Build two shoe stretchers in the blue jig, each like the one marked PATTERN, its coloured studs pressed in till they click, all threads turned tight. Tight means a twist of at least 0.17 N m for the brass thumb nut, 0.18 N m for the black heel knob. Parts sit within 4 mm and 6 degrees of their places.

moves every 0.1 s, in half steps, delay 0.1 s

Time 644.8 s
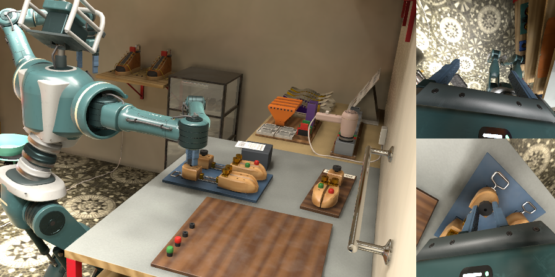C519 R500665660500600500457500590031e500611585 L385607754500600499570500428110e311562747

R498500501502612499500
R498500501503614501500
R498500501503612501500
R498500501502612499500e501494497
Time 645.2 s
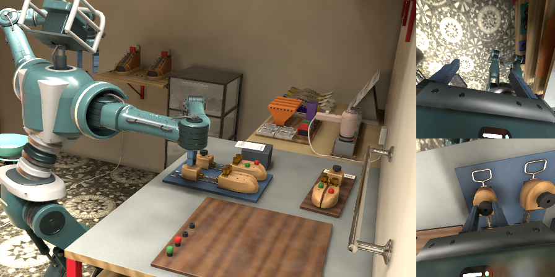C519 R500665660500600500537500593031e500612585 L385607754500600499570500428110e311562747

R498500501502612499500
R498500501502612499500
R499500503502610499500
R499500503502614499500
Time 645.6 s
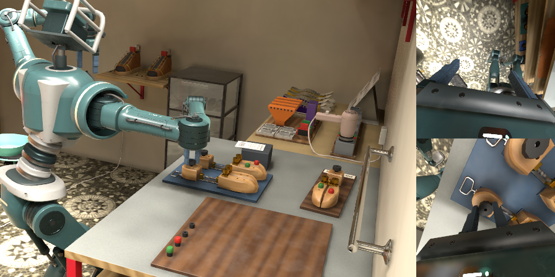C519 R500665660500600500593500536031e500612585 L385607754500600499570500428110e311562747

R499500503502614499500
R499500503502612499500
R501500502502610499500e500496500
R501500502501612497500
